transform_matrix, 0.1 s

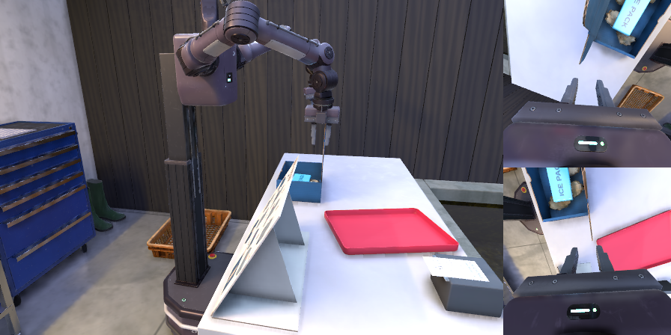R 521 -199 1070, -2 12 -99, 100 -3 -3, 34. L 488 207 1105, 13 3 -99, -95 -30 -13, 34. Base. Camera 574 -1330 1342, -25 92 -31, 97 25 -2
right matrix: 0.036 0.999 -0.022 0.521 0.992 -0.033 0.119 -0.199 0.118 -0.026 -0.993 1.070; gripper: 0.034
left matrix: 0.300 -0.945 0.129 0.488 -0.954 -0.299 0.029 0.207 0.012 -0.132 -0.991 1.105; gripper: 0.034
base: 0.000 0.000 0.000

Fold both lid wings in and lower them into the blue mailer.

right matrix: -0.025 1.000 -0.016 0.529 0.994 0.026 0.104 -0.188 0.105 -0.013 -0.994 1.061
left matrix: 0.167 -0.983 0.071 0.498 -0.985 -0.170 -0.040 0.212 0.052 -0.064 -0.997 1.090
